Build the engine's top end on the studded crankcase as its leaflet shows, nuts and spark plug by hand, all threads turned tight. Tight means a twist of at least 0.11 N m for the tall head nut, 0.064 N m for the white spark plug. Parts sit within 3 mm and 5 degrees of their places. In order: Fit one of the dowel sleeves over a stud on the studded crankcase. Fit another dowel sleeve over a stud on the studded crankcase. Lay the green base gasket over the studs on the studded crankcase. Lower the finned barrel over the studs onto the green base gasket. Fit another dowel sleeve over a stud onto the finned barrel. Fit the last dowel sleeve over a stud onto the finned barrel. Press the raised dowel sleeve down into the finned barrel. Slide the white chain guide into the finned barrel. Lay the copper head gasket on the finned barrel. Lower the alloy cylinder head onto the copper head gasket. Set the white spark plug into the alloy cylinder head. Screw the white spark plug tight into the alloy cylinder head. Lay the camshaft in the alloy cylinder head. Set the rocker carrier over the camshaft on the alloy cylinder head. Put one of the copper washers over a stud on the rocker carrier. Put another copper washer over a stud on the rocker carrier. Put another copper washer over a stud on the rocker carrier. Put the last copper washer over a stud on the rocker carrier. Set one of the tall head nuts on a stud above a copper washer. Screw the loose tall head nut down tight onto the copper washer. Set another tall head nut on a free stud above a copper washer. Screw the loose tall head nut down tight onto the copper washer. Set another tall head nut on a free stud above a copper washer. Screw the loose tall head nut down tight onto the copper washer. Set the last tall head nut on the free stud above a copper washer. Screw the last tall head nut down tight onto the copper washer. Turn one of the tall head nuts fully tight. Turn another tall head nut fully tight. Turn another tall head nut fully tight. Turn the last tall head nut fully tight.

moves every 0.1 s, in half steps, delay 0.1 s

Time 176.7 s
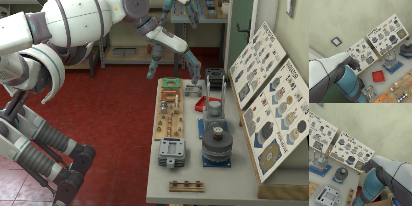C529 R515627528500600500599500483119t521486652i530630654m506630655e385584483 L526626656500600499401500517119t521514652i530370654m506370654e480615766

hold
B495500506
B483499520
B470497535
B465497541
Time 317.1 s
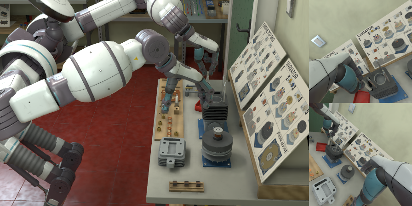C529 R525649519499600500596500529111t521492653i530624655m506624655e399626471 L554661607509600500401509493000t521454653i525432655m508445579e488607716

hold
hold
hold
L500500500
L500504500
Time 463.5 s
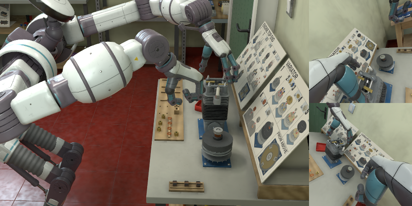C529 R525649519500600500596500529008t524538633i526579635m508554593e400628470 L561655592501600502428499570119t522512652i530372654m506371654e493620712

hold
hold
hold
hold
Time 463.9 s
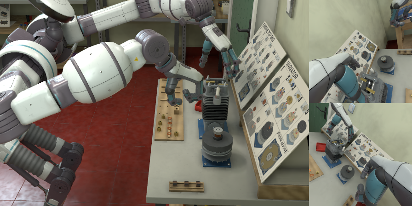C529 R525649519500600500596500529008t524538633i526579635m508554593e400628470 L561652592500600502428499570119t522512652i530372654m506371654e493619711

hold
Li499500500m500508500
Lt499501500i496499500m500539492
Li494499499m501565466
Lt500501500i494499499m502560446
Lt500501500i496498499m501532454
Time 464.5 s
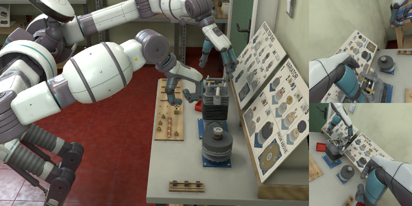C529 R525649519500600500596500529008t524538633i526579635m508554593e400628470 L561652592500600502428499570100t521513652i526372654m507413644e493619711

Lm500509478
Lm501503491
Lm501501494
R499502504 L499500504t500494501i500502500
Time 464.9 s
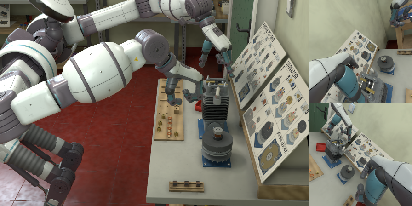C529 R525649519500600500596500529008t524538633i526579635m508554593e400628470 L561652592500600502428499570085t521514652i522370653m508446597e493619711

R498514523500492500500 L493492524500498500500t500491501i499505501
R495528544500484500500 L483484548500496500500t500489501i499507502
R492538563500476500500 L474482575498492500500t500489500i500509501
R492544571500470500500 L468486592498488500500t500489500i500511501e472492591
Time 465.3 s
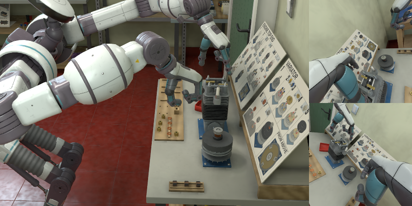C529 R525652523500600500594500534008t524538633i526579635m508554593e401628471 L559650597501600502427499568074t522505653i521375654m509446594e491618716

R492548573502466500500 L465488601498486500500t500489500i500511500e465488597
R492550569502462500500 L463490601500484502500t500489500i500510500e462492593
R491550567502462500500 L461492602500484502500t500489500i500510500e459500592
R491552567502462500500 L463496601500484502500t500489500i500510500e455502591
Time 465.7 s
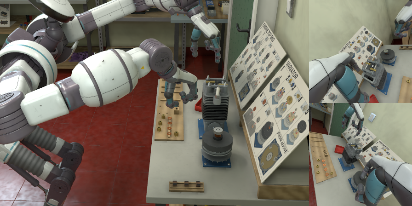C529 R523662539500600500582500557008t524538633i526579635m508554593e404629471 L552647618501600501420501561053t522491653i521389655m509446594e484617736

R493554567504464499500 L464498603500484502500t500490500i500511500e452504587
R493556565504464499500 L464498603498486502500t500491500i500511500e448502584
R492558563502462502500 L464498603498486502500t500492500i501511500
R492558561502462500500 L463500601501484504500t500492500i501511500
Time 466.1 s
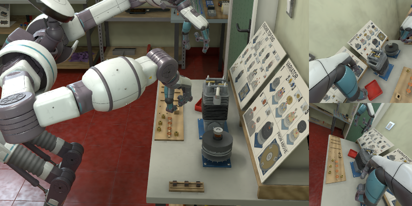C529 R521673553501600502564498577008t524538633i526579635m508554593e410630473 L544647640501600500414501551034t522478653i521403655m509446594e474617756

R493560558502464500500 L465506599501486504500t500491500i501511500
R495564556502464500500 L466510593500488502500t499491500i500506500e441512569
R494566552502462500500e551524518 L473512577500490502500t500497500i501506500
R493570548502462500500 L479512557500494502500t500497500
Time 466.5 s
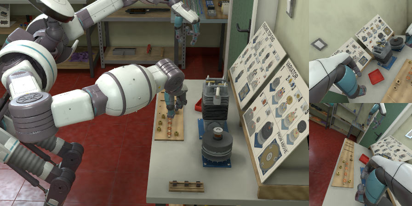C529 R520687566501600502540498592008t524538633i526579635m508554593e420632476 L536648661500600499409501542017t521468653i523416655m509446593e461621773

R496576542500466502500 L490510531t500498499i500504499m500500499
R499576533500468500500 Lt501491498i501509498m500500497
R497570523502474500500 Lt500499500i500501500m500499500
R497558515502482500500 Lt500497500i500503500m500500499
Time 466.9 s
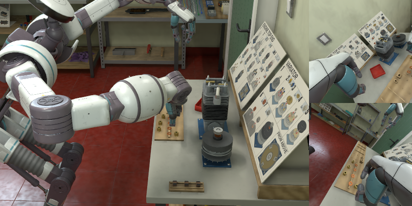C529 R519702576500600503514497599008t524538633i526579635m508554593e430637480 L533649669500600499408500539010t522463652i523422654m509446592e456623779

R497532507 L500498500500498500500t499503501i499496501m500500501
R500510502500498500500
R500500500
Lt500501500
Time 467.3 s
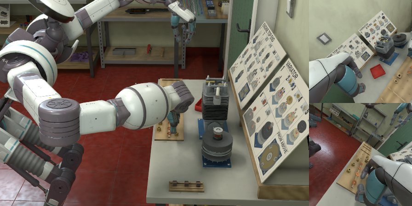C529 R518710578500600504506496600008t524538633i526579635m508554593e434640482 L533649669500600499408500539010t521464653i523421655m509446592e456623779

hold
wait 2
R502500498
hold
hold
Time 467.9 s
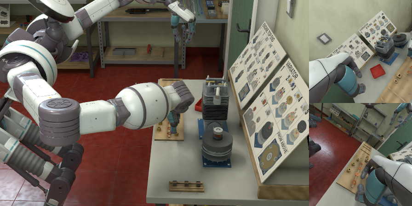C529 R518710577500600504506496600008t524538633i526579635m508554593e433640482 L533649669500600499408500539011t521464653i523420655m509446593e456623779

hold
R489520508
R478538515
R482542512
R493532506
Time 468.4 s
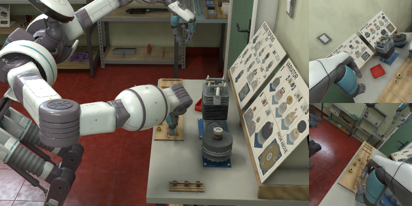C529 R516714579500600503506497600008t524538633i526579635m508554593e433641482 L533649669500600499408500539011t521464653i523420655m509446593e456623779

R498518500
R500508500
hold
hold
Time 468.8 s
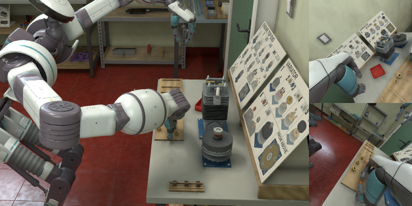C529 R515719579500600503506497600008t524538633i526578635m508554593e434642482 L533649669500600499408500539011t521464653i523420655m509446593e456623778

Rt500501500i500499500 L502502500
Rt500504500i500495500
hold
Rt500504500i501495500
Rt500503500i501495500
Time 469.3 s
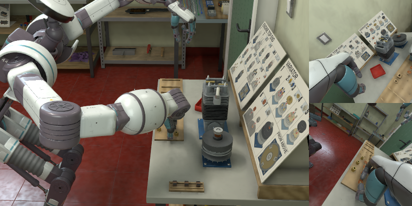C529 R515719579500600503506497600004t524541633i527575635m508554593e434642482 L533649669500600499408500539011t521464653i523420655m509446593e456623778

Rt500499500i500499500
Rt500501499i500498499m500500498
Rt500503498i500496498m500499496
R500504498
Rt501505498i501495498m500500496
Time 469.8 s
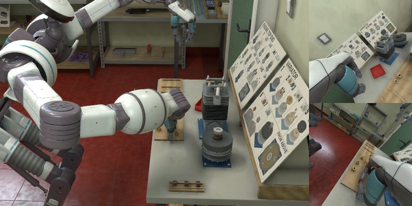C529 R515719580500600503506497600003t524541633i527573635m508554590e434642482 L533649669500600499408500539011t521464653i523420655m509446593e456623778

Rm500500496
Rm500500496
Rm500500496
R500500500
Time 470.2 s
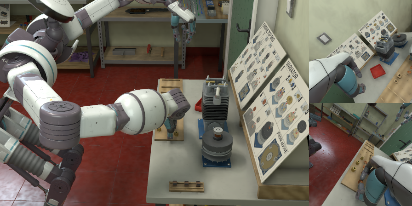C529 R515719579500600504506496600003t524541633i527573635m508554585e434642482 L533649669500600499408500539011t521464653i523420655m509446593e456623778

R500494500m500500496
R500486498
R500476498t500503499i500497499m500501497
R500470500t500502499i500498499m500502499
